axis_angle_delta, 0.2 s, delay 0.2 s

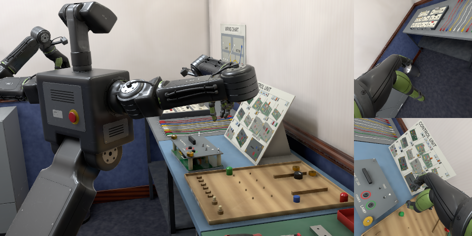R 408 -272 206, -1 0 -100, 100 -10 -1, 37, tips 14 21 124, 23 73 125, 6 73 125, -10 40 66, -22 39 59. L 299 500 322, 0 0 -100, -94 -35 0, 96, tips 15 12 123, 21 -106 124, 4 -106 125, -13 -107 122, -28 -104 102. Base. Camera -821 -1066 579, 75 61 -25, 62 -78 -5

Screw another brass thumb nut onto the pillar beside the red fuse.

right position: 2.4 -9.5 -0.1; rotation: 0.00 0.03 1.00 11.2; thumb: 0.0 0.0 0.0; index: 0.0 0.0 0.0; middle: 0.0 0.0 0.0; ring: 0.0 0.1 -0.1; little: 0.0 0.0 -0.1
left position: 0.0 0.0 0.0
base: 0.0 0.0 0.0
